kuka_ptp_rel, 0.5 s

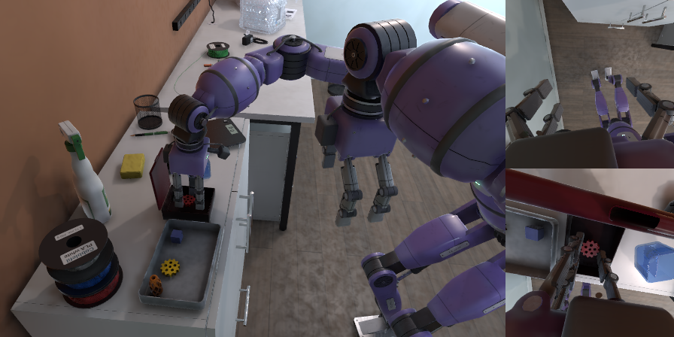R joints 118 58 -83 72 -87 82 -125, 737 -166 48, 6 -2 -100, -26 -97 0, 34. L joints 143 76 -76 117 -61 98 -105, 477 107 279, 0 0 -100, 0 -100 0, 128. Torso joints 317. Camera 719 506 688, -16 -75 -64, -98 18 3

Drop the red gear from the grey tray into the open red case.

R: PTP_REL {A1 -1.06, A2 -0.37, A3 -0.17, A4 -0.24, A5 -0.48, A6 -1.04, A7 0.01}
R: GRIP(45.2)
